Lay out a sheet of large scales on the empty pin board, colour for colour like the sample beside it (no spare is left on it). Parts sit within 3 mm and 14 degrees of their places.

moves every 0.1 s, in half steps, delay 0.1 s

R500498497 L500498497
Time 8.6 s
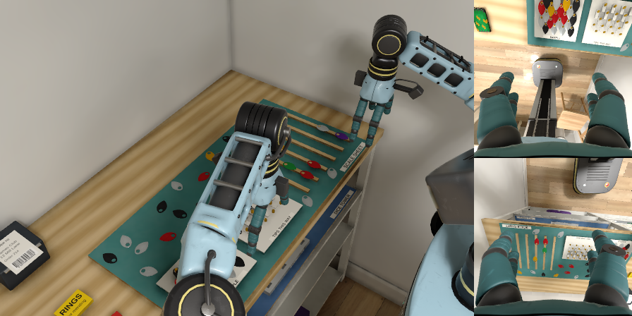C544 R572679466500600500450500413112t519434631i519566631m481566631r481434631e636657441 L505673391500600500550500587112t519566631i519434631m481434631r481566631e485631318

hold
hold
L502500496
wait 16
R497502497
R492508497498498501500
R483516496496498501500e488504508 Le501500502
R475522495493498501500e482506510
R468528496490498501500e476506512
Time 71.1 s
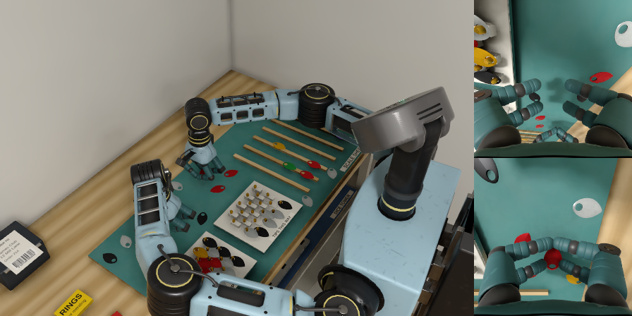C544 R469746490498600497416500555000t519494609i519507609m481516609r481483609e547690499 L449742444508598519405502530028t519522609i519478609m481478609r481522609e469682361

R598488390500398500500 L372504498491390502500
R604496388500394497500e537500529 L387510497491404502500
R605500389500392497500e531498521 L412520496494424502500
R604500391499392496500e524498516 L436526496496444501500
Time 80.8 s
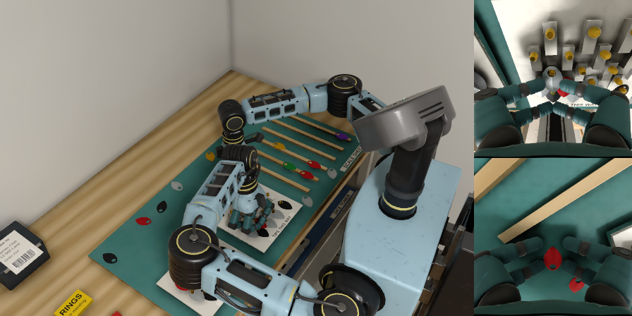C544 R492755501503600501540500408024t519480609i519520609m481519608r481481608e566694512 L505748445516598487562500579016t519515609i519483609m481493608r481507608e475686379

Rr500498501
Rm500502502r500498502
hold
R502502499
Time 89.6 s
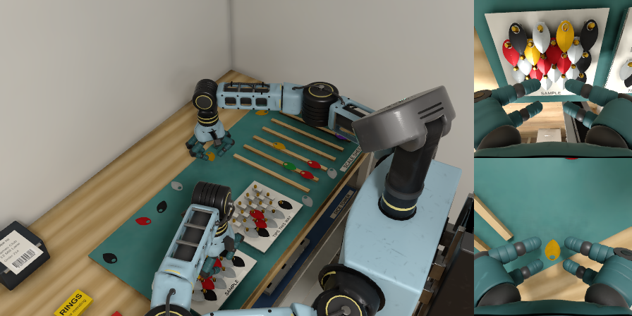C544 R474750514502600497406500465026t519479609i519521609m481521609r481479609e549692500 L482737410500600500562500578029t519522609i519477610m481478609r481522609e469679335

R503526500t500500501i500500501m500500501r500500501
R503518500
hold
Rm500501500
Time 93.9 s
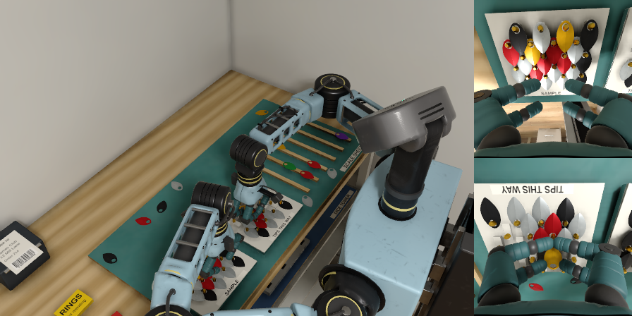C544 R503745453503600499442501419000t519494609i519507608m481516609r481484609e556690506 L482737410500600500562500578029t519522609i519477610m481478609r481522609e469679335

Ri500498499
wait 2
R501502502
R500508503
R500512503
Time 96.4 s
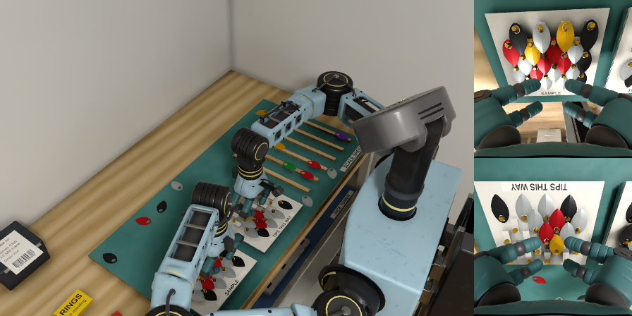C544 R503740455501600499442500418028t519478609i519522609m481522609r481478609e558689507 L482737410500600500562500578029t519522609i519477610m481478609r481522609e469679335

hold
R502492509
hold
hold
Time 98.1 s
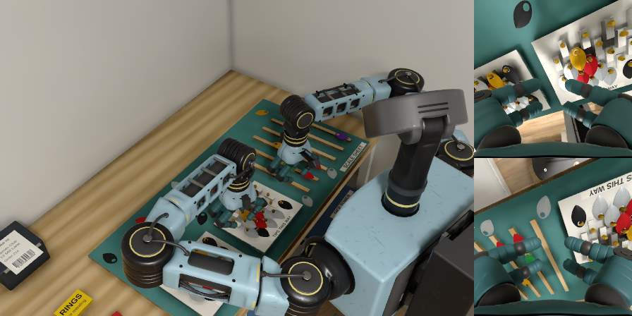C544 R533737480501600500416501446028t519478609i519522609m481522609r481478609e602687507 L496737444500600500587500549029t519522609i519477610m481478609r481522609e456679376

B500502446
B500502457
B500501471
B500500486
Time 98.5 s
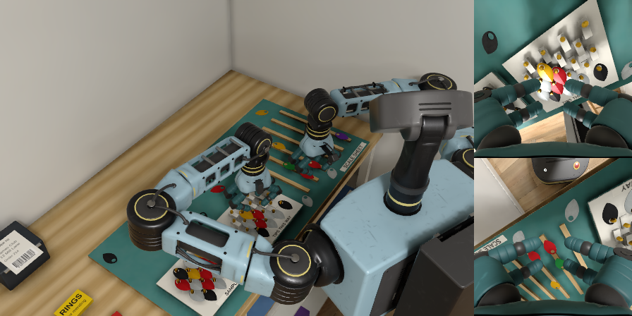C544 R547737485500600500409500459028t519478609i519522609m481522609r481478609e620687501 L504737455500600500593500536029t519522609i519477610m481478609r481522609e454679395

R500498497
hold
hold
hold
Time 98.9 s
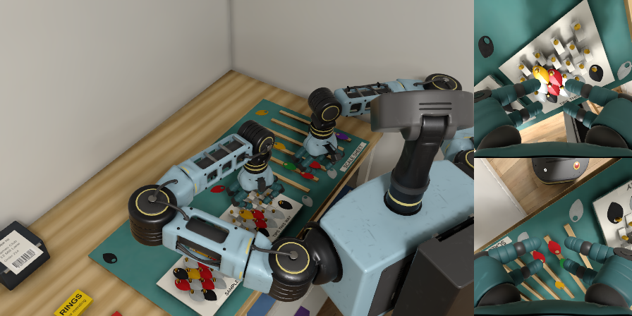C544 R548737486501600500408501460028t519478609i519522609m481522609r481478609e623687500 L505737456500600500594500535029t519522609i519477610m481478609r481522609e455679398

hold
R515506505495494504500 L483504496500506500500i500501499
R529512512489486509500 L461510494500516500500
R551522523480478514500 L428518493497528500500
R566528531475470516500 L403524491497538500500
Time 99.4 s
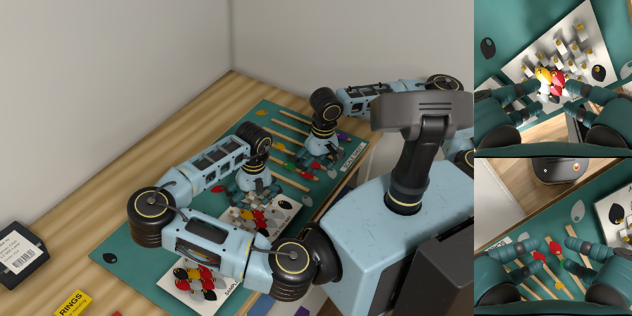C544 R550737487499600498409498458028t519478609i519522609m481522609r481478609e626688499 L503737456500600500595500532028t519522609i519477609m481478609r481522609e454680397

R573532533472468516500 L386528489497544500500
R568532531473470515500 L377530489497546500500
R556530526478476511500 L385530488496544501500
R544528521482482510500 L396528489497538503500
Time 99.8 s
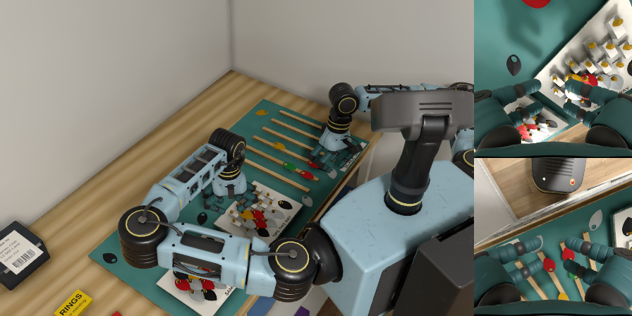C544 R560742491492598483418484445028t519478609i519522609m481522609r481478609e640693497 L487741454501600498599499511028t519522609i519478609m481478609r481522609e451684387

R527524514488488505500 L417526492497532503500
R515518505 L438524492498524501500
L462520496
R503506497 L480516496
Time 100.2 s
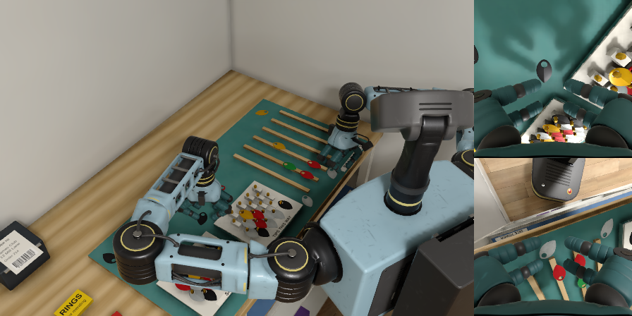C544 R565746494490596474423476440028t519478609i519522609m481522609r481478609e646695495 L472746453500600496600499492028t519522609i519478609m481478609r481522609e450686381

L493510498
R502502499
L502502499
hold
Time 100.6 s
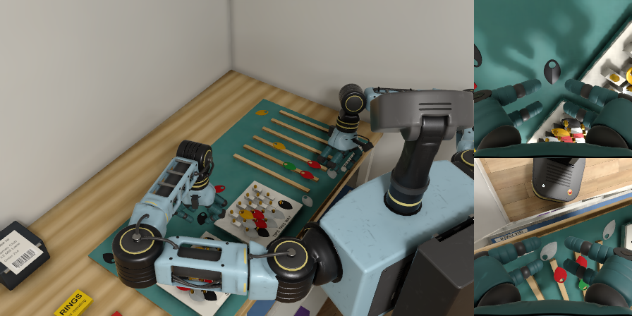C544 R565747494490596474424476440028t519478609i519522609m481522609r481478609e646695495 L469748452500600496599499489028t519522609i519478609m481478609r481522609e450687380

hold
hold
R490508498
R479516497
R475518498
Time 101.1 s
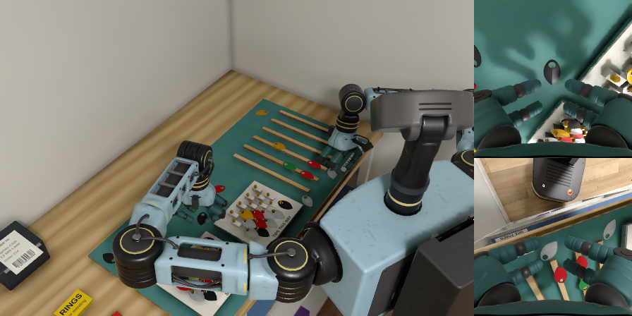C544 R565747494490596474424476440028t519478609i519522609m481522609r481478609e646695495 L470748452500600496599500489028t519522609i519478609m481478609r481522609e450687380

R477516498
R486518499
R496520498
R500520497
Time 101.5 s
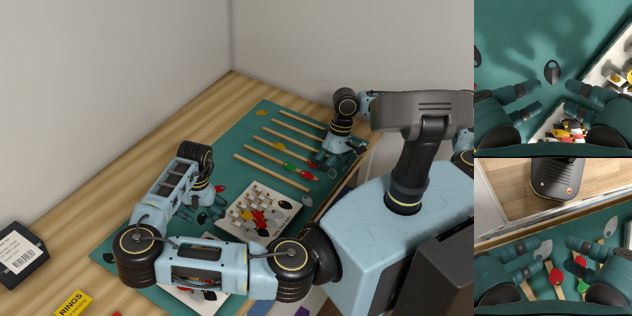C544 R561750494491596474423476440028t519478609i519522609m481522609r481478609e642697496 L469748452500600496599500489028t519522609i519478609m481478609r481522609e450687380

R502516499
hold
R500506500
R503502500
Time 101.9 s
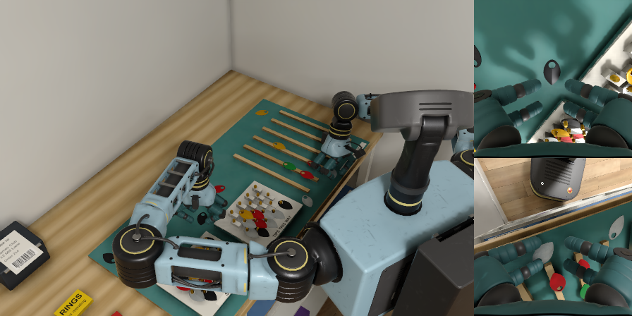C544 R561753494490596474424476440028t519478609i519522609m481522609r481478609e642698496 L470748452500600496599500489028t519522609i519478609m481478609r481522609e450687380

R507502502
R514502504
R521500506
R528500508e520494493
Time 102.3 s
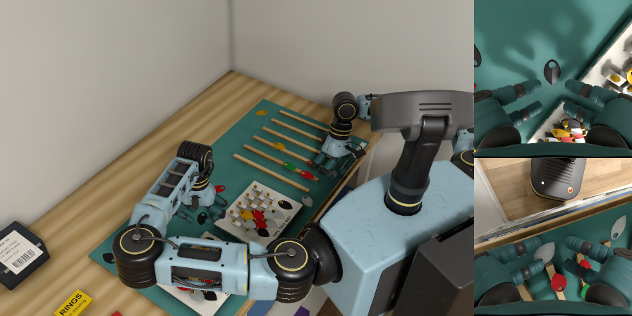C544 R562753494490596474424476440028t519478609i519522609m481522609r481480608e643698496 L469748452500600496599500489028t519522609i519478609m481478609r481522609e450687380

R532500510r500497502e525490492
R532500512r500496503
R528500511r500498502
R523500509
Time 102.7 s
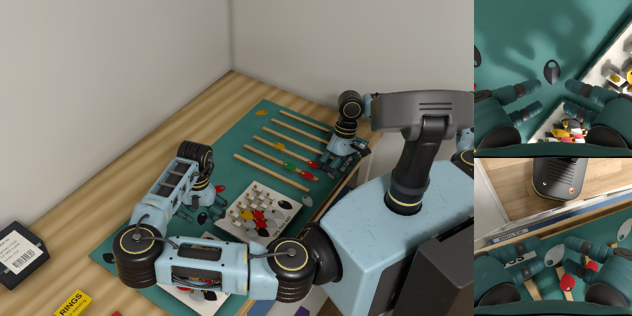C544 R566753496490596474424476440028t519478609i519522609m481522609r481479609e646697495 L470748452500600496599500489028t519522609i519478609m481478609r481522609e450687380

R519500507
R514494504r500497502
R507488502
R503474500r500497501
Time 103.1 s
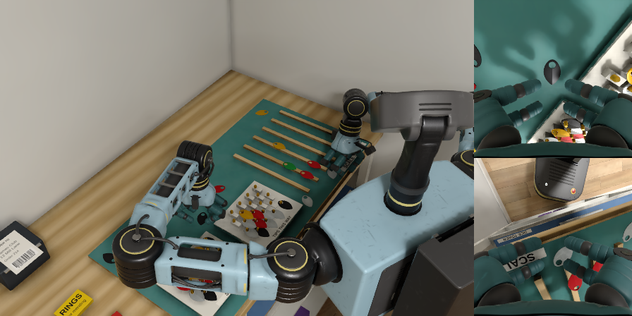C544 R569753498490596474424476440028t519478609i519522609m481522609r481479609e649696494 L469748452500600496599500489028t519522609i519478609m481478609r481522609e450687380

R502464499r500499500
R500466497r500501499
R500476497
hold
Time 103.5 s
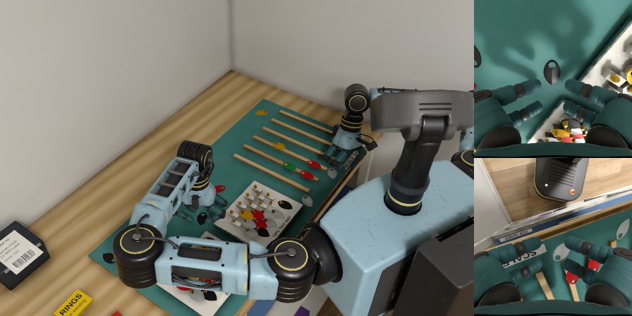C544 R569749498490596474424476440028t519478609i519522609m481522609r481477610e649695494 L470748452500600496599500489028t519522609i519478609m481478609r481522609e450687380

hold
R502498499
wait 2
R496488493
R488480486
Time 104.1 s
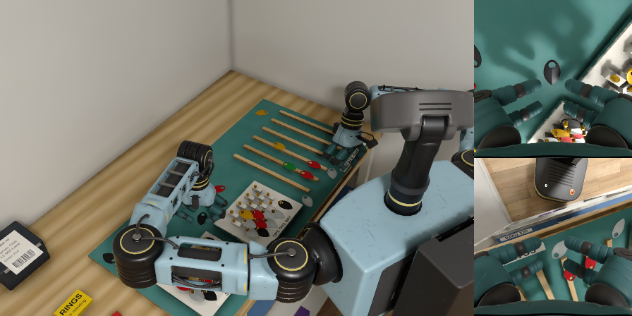C544 R569747498490596474424476440028t519478609i519522609m481522609r481478609e649695494 L470748452500600496599500489028t519522609i519478609m481478609r481522609e450687380

R479484478
R475494477
R479506481
R488510489
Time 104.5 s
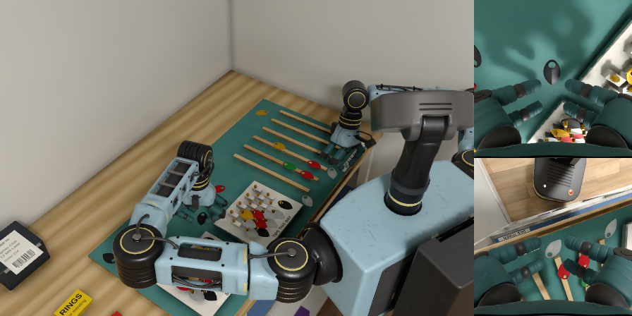C544 R567745495490596474423476440028t519478609i519522609m481522609r481478609e647694495 L470748452500600496599500489028t519522609i519478609m481478609r481522609e450687380

hold
R500506497
hold
hold
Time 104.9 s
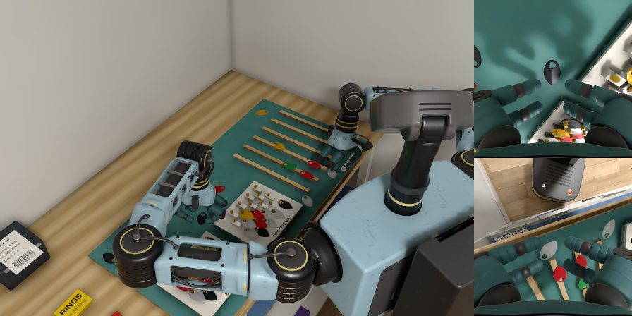C544 R565747494490596474424476440028t519478609i519522609m481522609r481478609e646695495 L470748452500600496599500489028t519522609i519478609m481478609r481522609e450687380

hold
hold
R490508498
R482516497
R477520498
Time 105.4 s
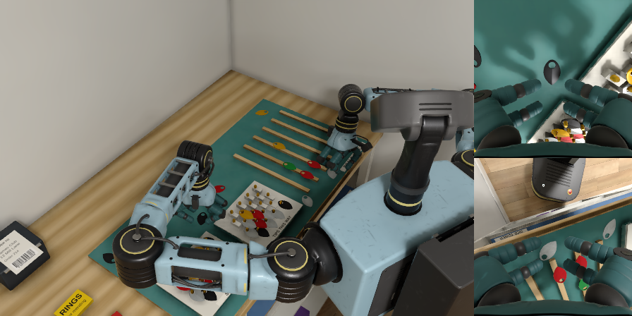C544 R564748494490596474424476440028t519478609i519522609m481522609r481478609e645695495 L470748452500600496599500489028t519522609i519478609m481478609r481522609e450687380

R480518498
R487518498
R494520500
R499520498
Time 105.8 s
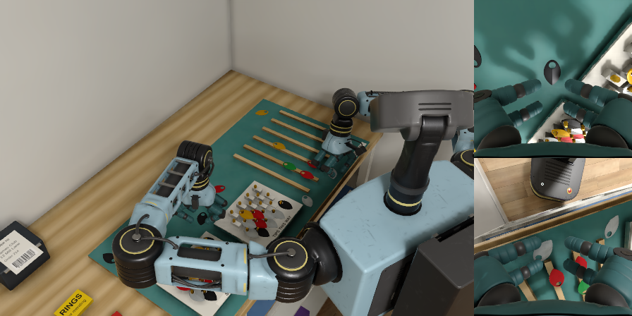C544 R561751494491596474423476440028t519478609i519522609m481522609r481478609e642697496 L469748452500600496599500489028t519522609i519478609m481478609r481522609e450687380

R502518499
hold
hold
R504502499
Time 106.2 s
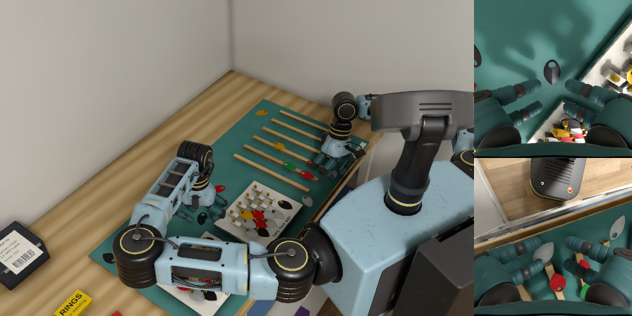C544 R561753494490596474424476440028t519478609i519522609m481522609r481479608e642698496 L470748452500600496599500489028t519522609i519478609m481478609r481522609e450687380

R507502502
R514502504
R521502506r500498502
R528500508r500496503
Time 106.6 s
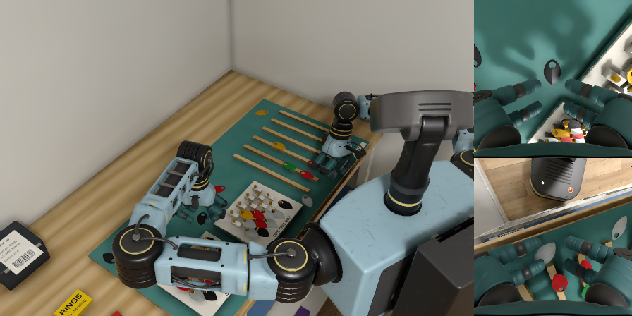C544 R562753494490596474424476440028t519478609i519522609m481522609r481481608e643698496 L469748452500600496599500489028t519522609i519478609m481478609r481522609e450687380

R533500511
R532500512r500495503
R529500512
R523500509
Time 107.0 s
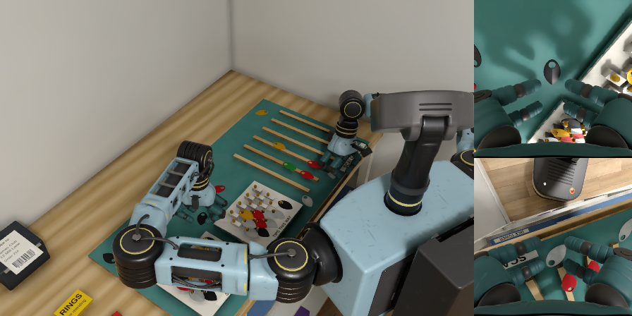C544 R566753496490596474424476440028t519478609i519522609m481522609r481480608e646698494 L469748452500600496599500489028t519522609i519478609m481478609r481522609e450687380

R519500507r500495502
R514496504
R508488501e503486500
R504474499e501482502
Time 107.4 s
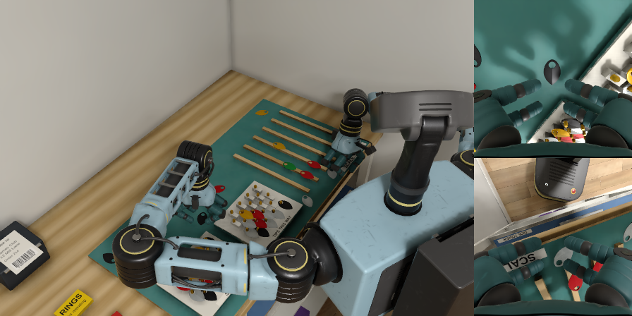C544 R569753498490596474424476440028t519478609i519522609m481522609r481478609e649697493 L469748452500600496599500489028t519522609i519478609m481478609r481522609e450687380

R502464499e501484502
R502466499r500501500
Rr500502499 L502498499
R502488499r500503499
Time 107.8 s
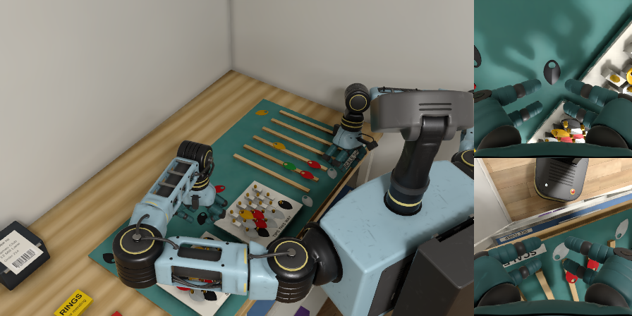C544 R569748498490596474424476440028t519478609i519522609m481522609r481476610e649695494 L470748452500600496599500489028t519522609i519478609m481478609r481522609e450687380

Rr500502499
hold
hold
R494488492
R487480488
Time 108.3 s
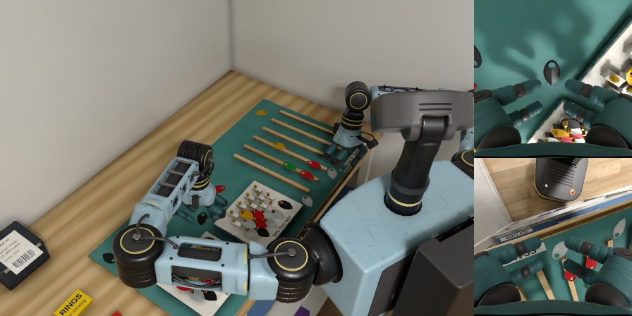C544 R569748498490596474424476440028t519478609i519522609m481522609r481478609e649695494 L470748452500600496599500489028t519522609i519478609m481478609r481522609e450687381

R478484480
R475494477
R480506480
R490510488
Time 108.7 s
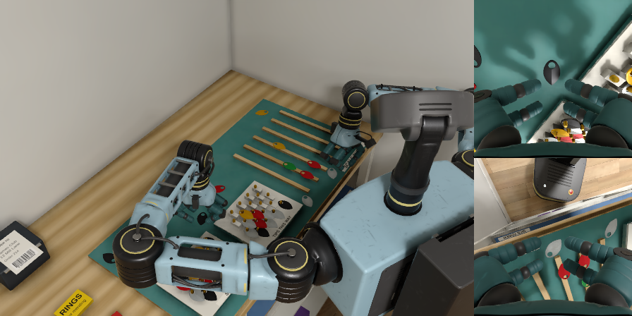C544 R566745495490596474424476440028t519478609i519522609m481522609r481478609e647694495 L470748452500600496599500489028t519522609i519478609m481478609r481522609e450687381

R496510495
hold
hold
hold
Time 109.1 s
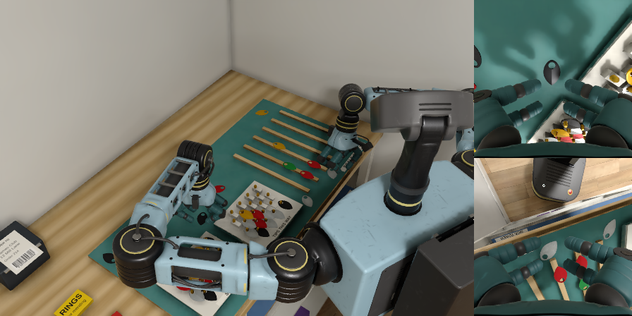C544 R565747494490596474424476440028t519478609i519522609m481522609r481478609e646695495 L470748452500600496599500489028t519522609i519478609m481478609r481522609e450687381

hold
R490508498
R482516497
R476520497
R480518498
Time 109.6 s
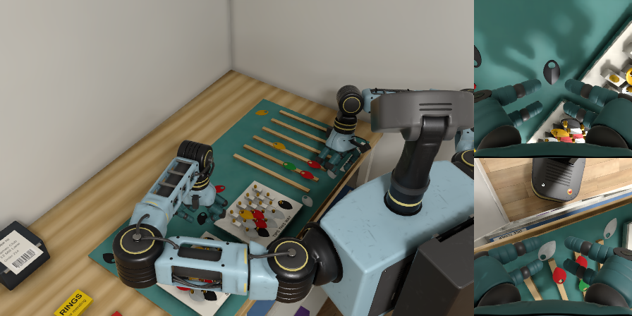C544 R563749494490596474424476440028t519478609i519522609m481522609r481478609e645695495 L470748452500600496599500489028t519522609i519478609m481478609r481522609e450687381

R487520498501502502500
R496522498
R499520498
R500516497
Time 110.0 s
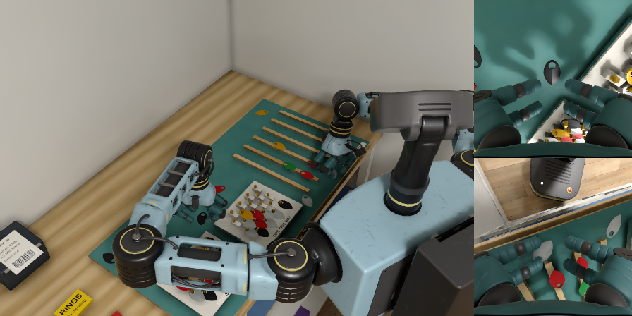C544 R561752494490596474423476441028t519478609i519522609m481522609r481478609e642697496 L470748452500600496599500489028t519522609i519478609m481478609r481522609e450687381

R502510499
hold
R504504499
R508502501
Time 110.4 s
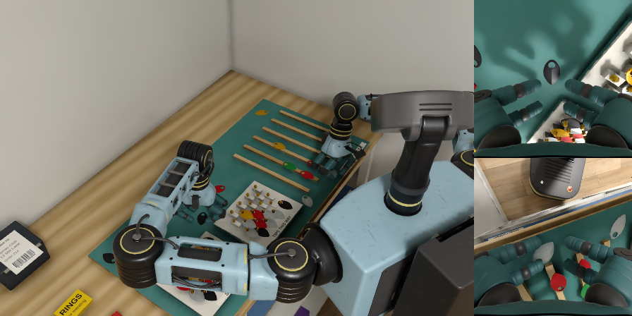C544 R561753494490596475423476441028t519478609i519522609m481522609r481479608e642698496 L470748452500600496599500489028t519522609i519478609m481478609r481522609e450687381

R514502504
R521502506r500498503
R529502509r500497503
R533502511r500495504
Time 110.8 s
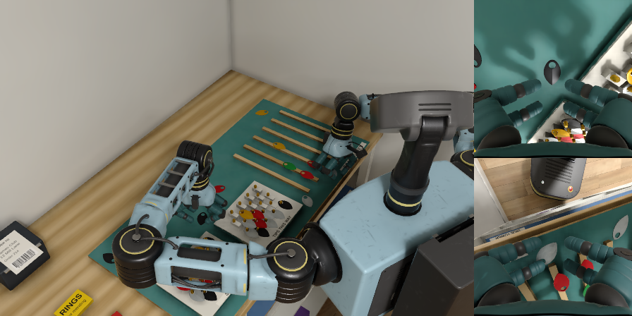C544 R563753495490596475423476440028t519478609i519522609m481522609r481481607e644698495 L469748452500600496599500489028t519522609i519478609m481478609r481522609e450687381

R532500512
R529500512r500495503
R523500509r500494503
R519500507
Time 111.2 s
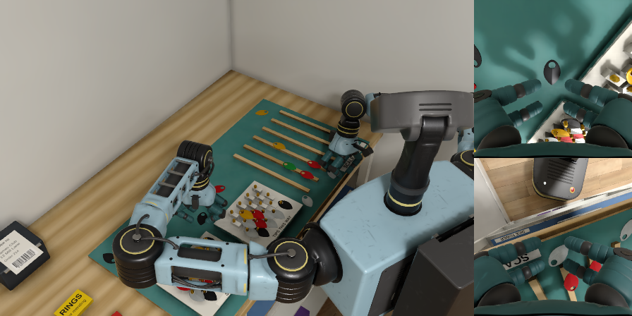C544 R567753497489596475423476441028t519478609i519522609m481522609r481480608e647697494 L470748452500600496599500489028t519522609i519478609m481478609r481522609e450687381

R514496504r500494503
R510488502r500494503
R506474500r500494503
R503464500r500495502
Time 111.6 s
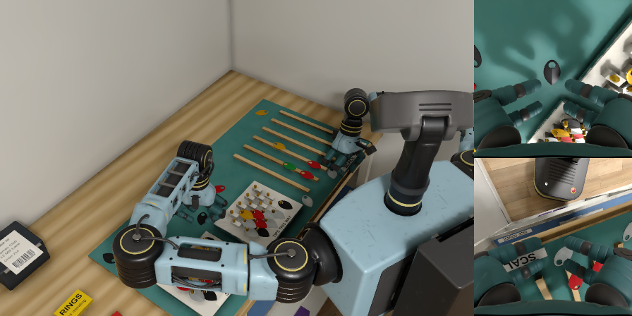C544 R569753498490596475423476441028t519478609i519522609m481522609r481477610e649697493 L470748452500600496599500489028t519522609i519478609m481478609r481522609e450687381

R502466499r500501500
Rr500503498
R502488499r500504498
hold
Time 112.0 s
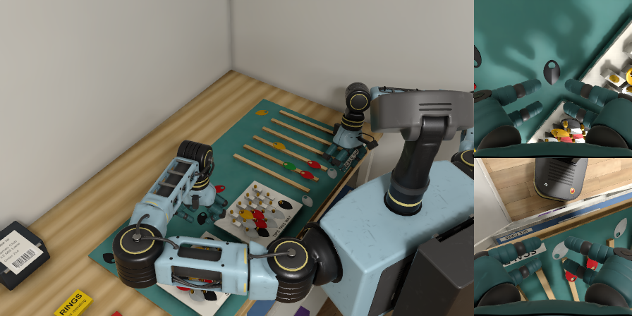C544 R569748498490596474423476441028t519478609i519522609m481522609r481476610e649696493 L470748452500600496599500489028t519522609i519478609m481478609r481522609e450687381

hold
hold
R499490496500504497500e497490503
R494482492505512493500
R486482486508530485500
